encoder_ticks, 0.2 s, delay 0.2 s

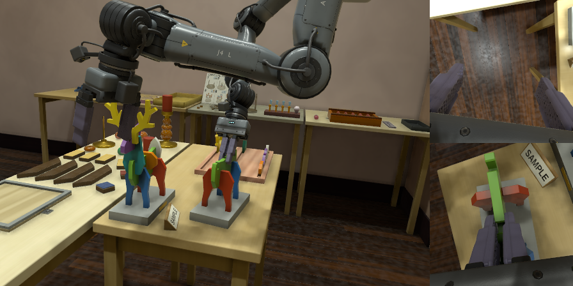R joints 53 27 -124 98 -8 -24 -126, 261 2 143, 7 52 -85, 99 -14 0, 11. L joints 1 4 11 105 58 -97 93, 424 400 284, 22 1 -98, -33 -94 -8, 94. Torso joints 736. Base. Camera 77 986 452, 21 -94 -25, -97 -23 6
2651,2359,642,3168,1957,1779,613,11,2057,2094,2173,3240,2707,947,3102,94,736,0,0,2048

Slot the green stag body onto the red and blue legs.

2651,2360,643,3169,1956,1779,613,35,2056,2095,2172,3241,2708,945,3103,94,736,0,0,2048
